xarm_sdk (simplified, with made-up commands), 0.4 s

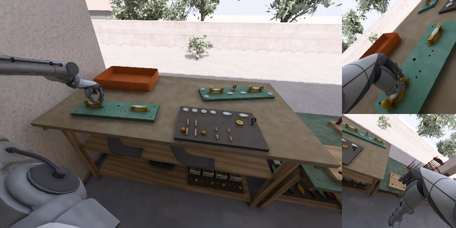R 501 -450 255, 0 0 -100, 100 0 0, 104, tips 9 -10 133, 25 112 135, 7 113 135, -11 113 131. L 481 714 61, 0 1 -100, -100 7 0, 10, tips 16 -38 133, 26 -64 135, 6 -62 134, -11 -46 60. Base. Head 29 39. Camera 127 43 482, 68 38 -63, 49 -87 0
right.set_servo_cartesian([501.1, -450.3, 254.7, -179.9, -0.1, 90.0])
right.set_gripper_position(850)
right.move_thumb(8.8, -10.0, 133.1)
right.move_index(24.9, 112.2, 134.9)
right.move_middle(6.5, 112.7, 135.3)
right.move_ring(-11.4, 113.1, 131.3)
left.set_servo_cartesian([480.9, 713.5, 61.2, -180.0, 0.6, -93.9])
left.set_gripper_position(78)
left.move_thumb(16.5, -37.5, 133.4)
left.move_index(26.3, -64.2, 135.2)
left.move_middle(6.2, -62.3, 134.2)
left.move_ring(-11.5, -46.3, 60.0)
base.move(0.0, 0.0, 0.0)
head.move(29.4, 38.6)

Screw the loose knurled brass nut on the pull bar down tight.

right.set_servo_cartesian([501.2, -449.7, 254.9, -179.9, -0.1, 89.9])
left.set_servo_cartesian([481.8, 711.4, 61.6, -179.9, 0.0, -103.0])
left.set_gripper_position(0)
left.move_thumb(17.4, -64.1, 122.0)
left.move_index(22.8, -48.4, 128.8)
left.move_middle(6.1, -52.2, 129.4)
left.move_ring(-11.6, -46.4, 59.9)
head.move(29.3, 38.7)
